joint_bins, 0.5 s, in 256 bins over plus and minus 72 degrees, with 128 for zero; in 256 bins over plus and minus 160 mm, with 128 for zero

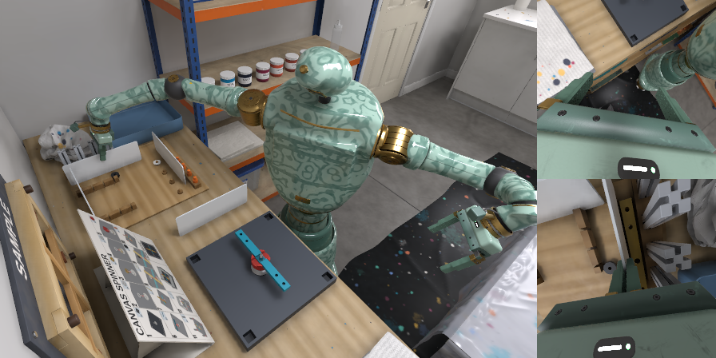R joints 73 95 -81 51 128 -76 4, 308 -798 91, 21 -12 -97, -48 -88 0, 4. L joints -24 80 60 110 163 -122 -9, 361 411 274, 15 -54 -83, -96 -27 1, 110. Torso joints 287. Base. Camera 977 171 934, -68 -26 -68, -39 92 4

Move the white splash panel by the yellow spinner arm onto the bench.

133 132 145 134 120 107 141 1 128 128 128 128 128 128 128 255 128 128 128 128
